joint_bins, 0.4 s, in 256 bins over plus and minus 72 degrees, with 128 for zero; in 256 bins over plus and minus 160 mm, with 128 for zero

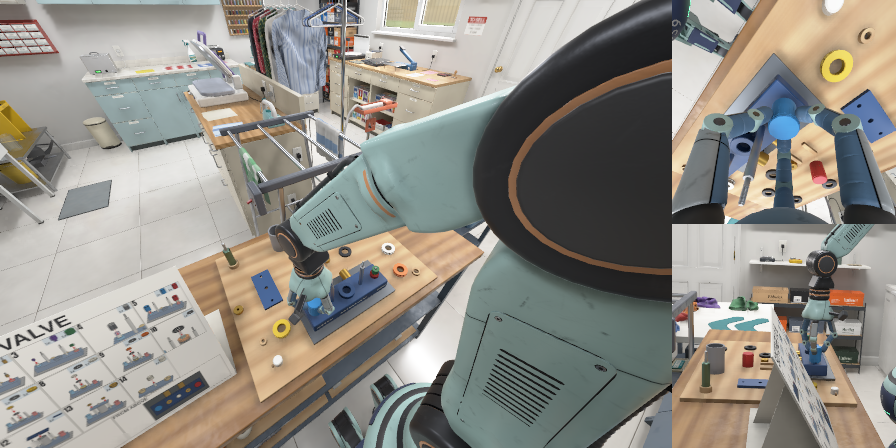R joints -12 -2 133 -3 41 1, 296 65 103, 0 0 -100, 97 24 0, 31, tips 0 -23 146, 20 11 146, -20 12 146. Torso joints 243. Base. Camera 43 165 634, 60 -39 -69, -55 -84 0

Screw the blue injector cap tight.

128 128 128 128 128 130 66 128 121 129 136 132 130 120 132 130 128 128 128 128
